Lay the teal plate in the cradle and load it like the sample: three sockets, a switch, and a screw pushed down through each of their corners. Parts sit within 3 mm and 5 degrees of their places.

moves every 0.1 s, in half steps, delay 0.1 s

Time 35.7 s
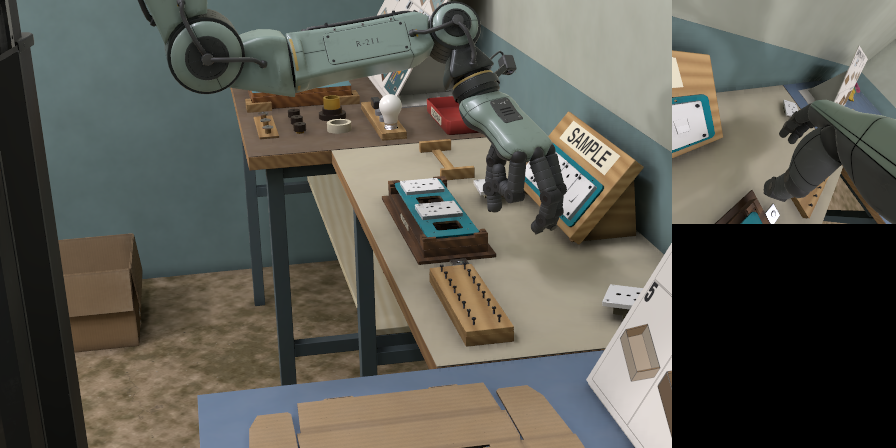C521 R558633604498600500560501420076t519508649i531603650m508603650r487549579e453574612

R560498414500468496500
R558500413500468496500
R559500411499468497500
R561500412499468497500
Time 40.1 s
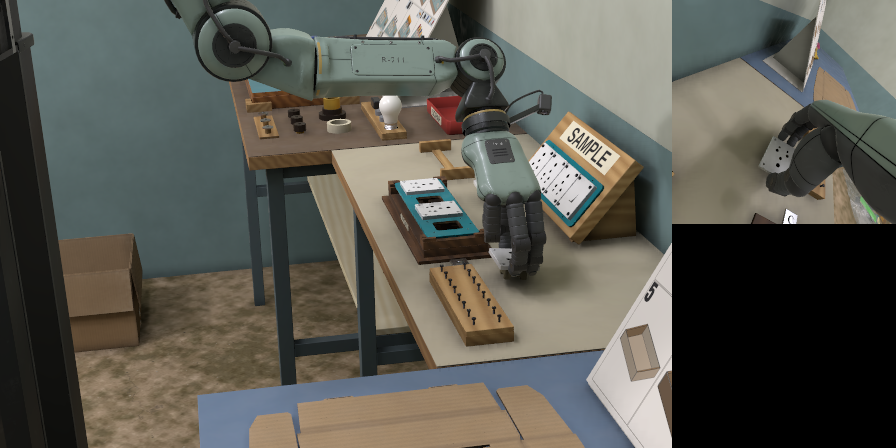C521 R553645597501600500514500401059t520517649i531595650m508594650r487550572e461570613

Rt500503500i500499500r499500500
Rm500497499r500499502
R500502500t500502500m500498499r500499503
R498506499500498500500r500499503
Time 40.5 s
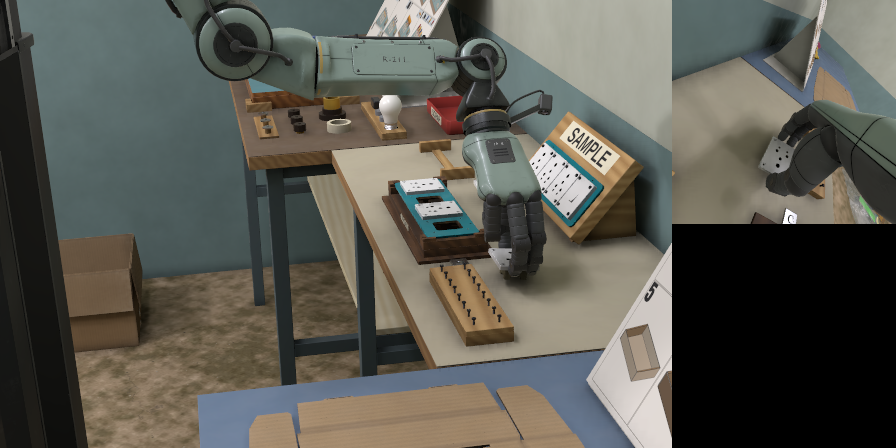C521 R553645597500600500514500401059t519516649i531595650m508594650r486550572e462570613

R498508499r500499503
R498506499t500504500
Rm500497500
Rt500505500r500500499
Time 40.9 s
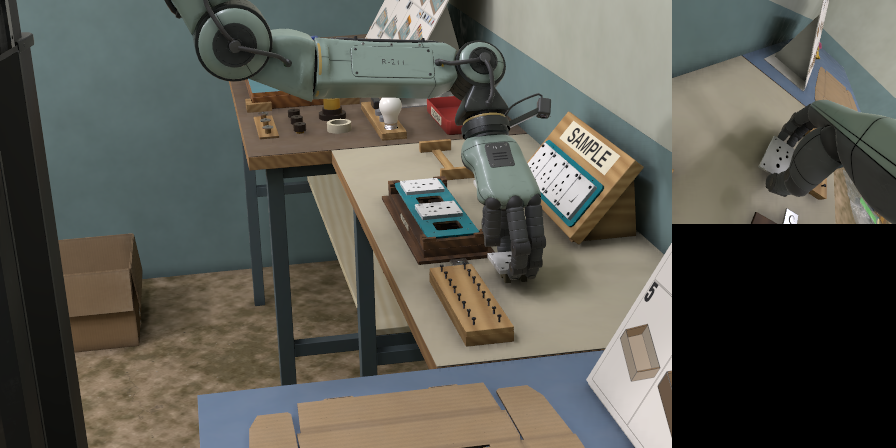C521 R553646597500600500515500401059t519516649i531595650m508594650r486549575e461570613

hold
Rt500503500m500498500
Rt500501500m500499500r500500501
Rt500499500i500501500m500501500
Rt500499500
Rt500499500i500502500m500501500
Rt500498500i500502500m500502500
Rt500496500i500504500m500504500
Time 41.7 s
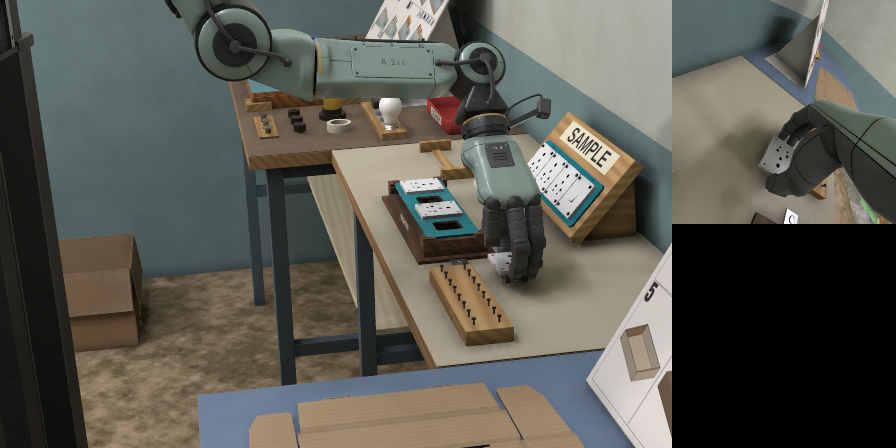C521 R553646597500600500515500401062t519515649i531596650m508595651r486549575e461570613

Rt500494500i500507500m500508500r500500502
Rt500496500r500500503
Ri500503500r500500503
R500492500500492500500m500501499
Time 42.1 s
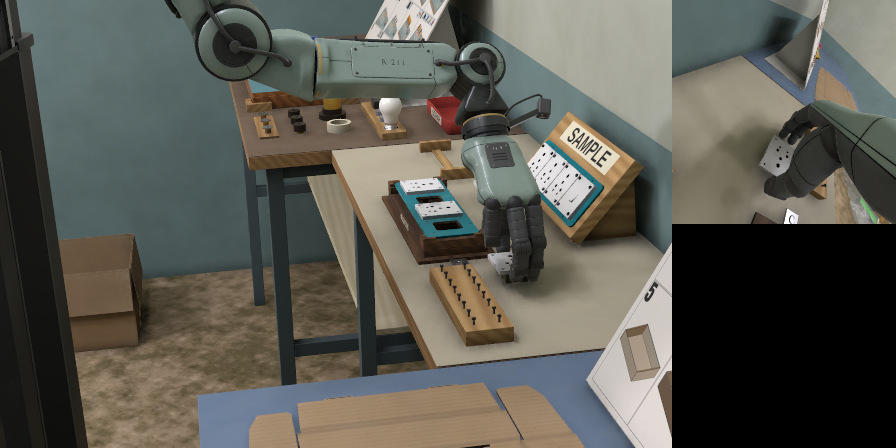C521 R553646597500600500515500401074t519510649i531603650m508602651r486549577e461570613

R500476500500474500500r500500501
R498466499500458500500
R498470499500444500500t500500499
R500480500500436500500
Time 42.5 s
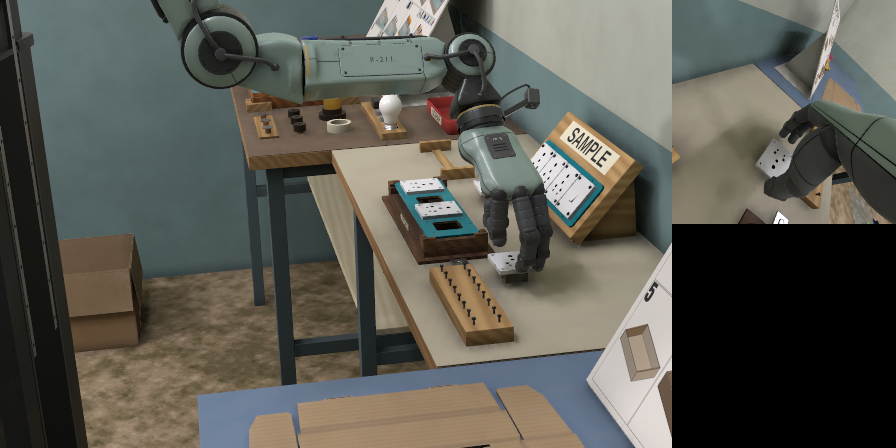C521 R553641597500600500538500407075t519509649i531603650m508603650r486549579e452574611

R500486500500434500500
R500490500501436498500
R500492500501438498500
R500494500501442498500r500500501
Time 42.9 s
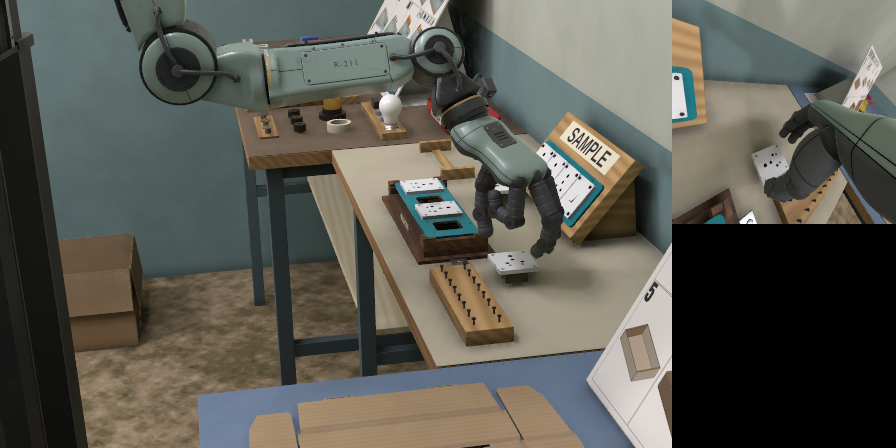C521 R553638597499600500577501437075t519509648i531603650m508603650r486549579e441577608

R500496500501446498500
R500496500501446498500
R502496501503448499500
R500498500502450501500
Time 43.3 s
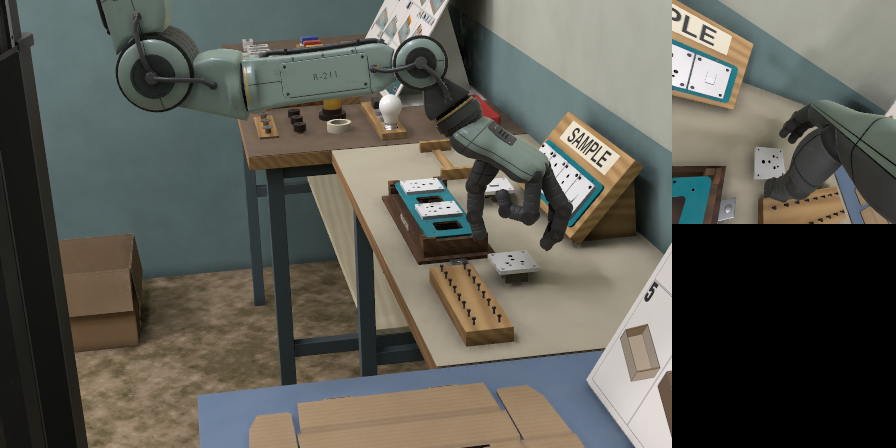C521 R553637597500600499597500474075t519509648i531603650m508603650r486549580e437578605

R500498500500448500500
R500498500501448498500
R501498498502448501500
R501498498502446501500
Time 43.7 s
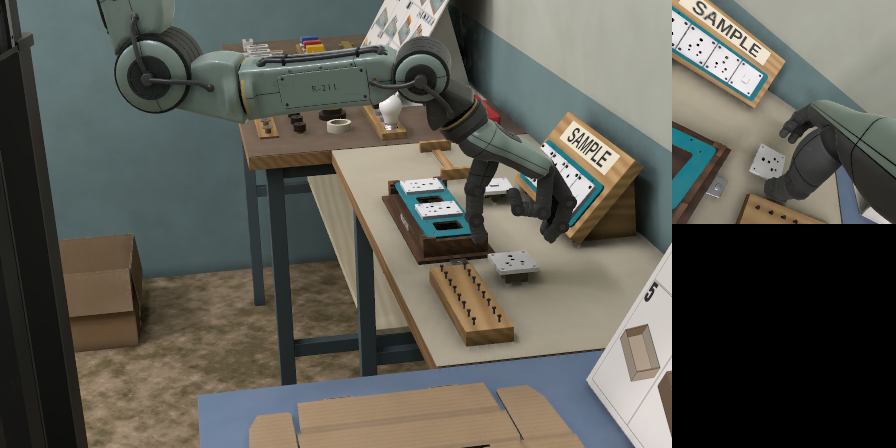C521 R553637598500600499600500508075t519509648i531603650m508603650r486549580e438578604

R500500500502444501500
R500500500502440501500
R500500500500436500500
R500500500500434500500
